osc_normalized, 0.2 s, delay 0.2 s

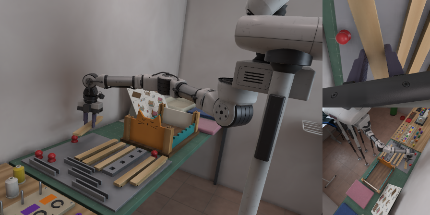R 908 2 884, 2 0 -100, -94 -33 -2, 29. Base. Camera 100 805 1318, 44 -85 -27, -87 -48 10

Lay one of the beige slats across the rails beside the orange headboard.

[-0.211, -0.231, 0.147, 0.024, -0.046, 0.295, 1.00, 0.000, 0.000, 0.000]
